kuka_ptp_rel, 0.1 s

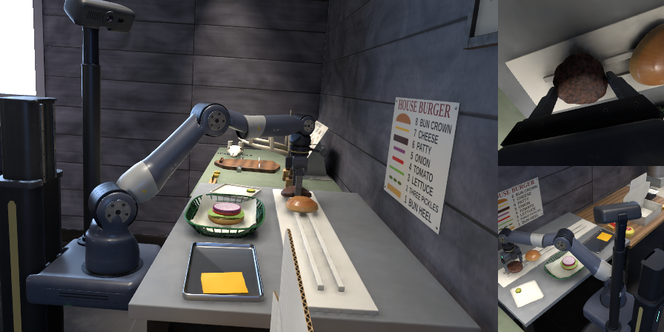R joints -32 54 34 0 93 30, 584 320 46, 0 -1 -100, 2 -100 1, 95. Torso joints 349. Base. Camera 444 -1068 391, -2 98 -19, 100 3 6

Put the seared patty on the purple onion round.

PTP_REL {A1 0.10, A2 -0.55, A3 -1.86, A4 0.00, A5 2.41, A6 -0.12}
GRIP(94.0)
